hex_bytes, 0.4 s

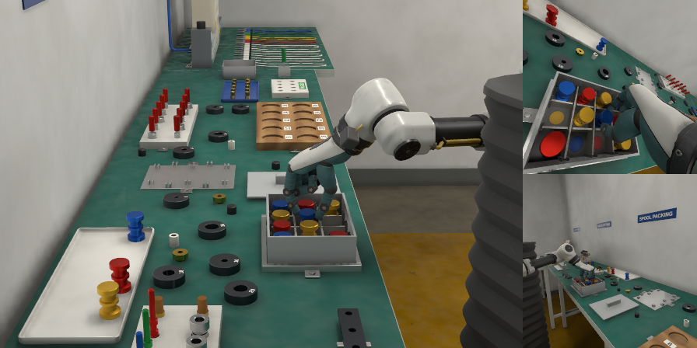R 78 497 1159, -3 100 1, -92 -3 38, 14, tips 14 27 124, 15 67 125, 7 45 63, -10 43 56, -22 42 51. Base. Camera 551, 0 35 94, 100 0 0

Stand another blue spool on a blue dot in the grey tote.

7FA806806800800800FFF7F37978157F3858818800800800800800800800800800800800800
